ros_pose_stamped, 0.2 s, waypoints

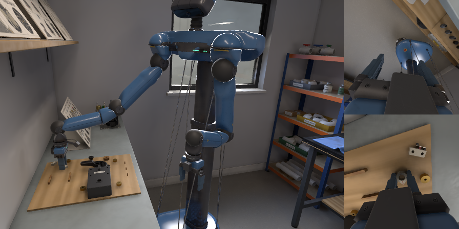R 620 -403 882, 0 0 -100, -57 -82 0, 29. L 299 234 939, 0 0 -100, 0 -100 0, 94. Base. Camera 1028 761 1541, -71 -64 -30, -68 73 4
right_pose: {position: {x: 0.6199, y: -0.4031, z: 0.8816}, orientation: {x: -0.954, y: 0.299, z: 0.000, w: 0.000}}
right_gripper: {position: 0.0286}
left_pose: {position: {x: 0.2994, y: 0.2341, z: 0.9388}, orientation: {x: -1.000, y: -0.002, z: -0.001, w: 0.001}}
left_gripper: {position: 0.0940}
base: {forward: 0.0000, left: 0.0000, turn_left: 0.000}

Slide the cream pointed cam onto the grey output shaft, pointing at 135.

right_pose: {position: {x: 0.6186, y: -0.4035, z: 0.8883}, orientation: {x: -0.954, y: 0.299, z: 0.000, w: 0.000}}
right_gripper: {position: 0.0000}
left_pose: {position: {x: 0.2993, y: 0.2340, z: 0.9389}, orientation: {x: -1.000, y: -0.002, z: -0.001, w: 0.001}}
base: {forward: 0.0001, left: 0.0000, turn_left: 0.000}
